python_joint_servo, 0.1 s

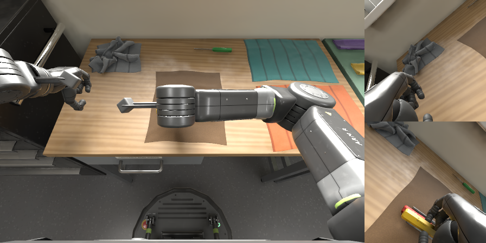R joints 76 13 -79 121 34 -111 91, 412 27 812, 0 0 -100, 100 -1 0, 6, tips 18 32 107, 18 60 108, 7 45 63, -10 43 56, -22 42 51. L joints 104 78 -94 134 59 -70 61, 433 282 863, 0 0 -100, -100 2 0, 16, tips 17 -25 107, 17 -69 108, 6 -43 74, -10 -40 66, -22 -40 59. Torso joints 184. Base. Head 0 52. Camera 145 2 1247, 48 0 -88, 0 -100 0
right.servo_j([1.325, 0.226, -1.376, 2.108, 0.593, -1.936, 1.586])
right.gripper.move(0.006)
right.move_thumb(0.018, 0.032, 0.107)
right.move_index(0.018, 0.060, 0.108)
right.move_middle(0.007, 0.045, 0.063)
right.move_ring(-0.010, 0.043, 0.056)
right.move_little(-0.022, 0.042, 0.051)
left.servo_j([1.814, 1.359, -1.643, 2.345, 1.034, -1.216, 1.072])
left.gripper.move(0.016)
left.move_thumb(0.017, -0.025, 0.107)
left.move_index(0.017, -0.069, 0.108)
left.move_middle(0.006, -0.043, 0.074)
left.move_ring(-0.010, -0.040, 0.066)
left.move_little(-0.022, -0.040, 0.059)
torso.move(0.184)
base.move(0.000, 0.000, 0.000)
head.move(0.000, 0.907)

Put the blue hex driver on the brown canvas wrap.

right.servo_j([1.334, 0.242, -1.393, 2.093, 0.595, -1.890, 1.576])
right.gripper.move(0.000)
right.move_thumb(0.017, 0.038, 0.103)
right.move_index(0.019, 0.052, 0.104)
right.move_ring(-0.010, 0.043, 0.055)
right.move_little(-0.021, 0.041, 0.052)
left.servo_j([1.817, 1.359, -1.642, 2.346, 1.036, -1.218, 1.071])
left.move_index(0.016, -0.069, 0.108)
left.move_middle(0.006, -0.044, 0.073)
head.move(-0.002, 0.906)
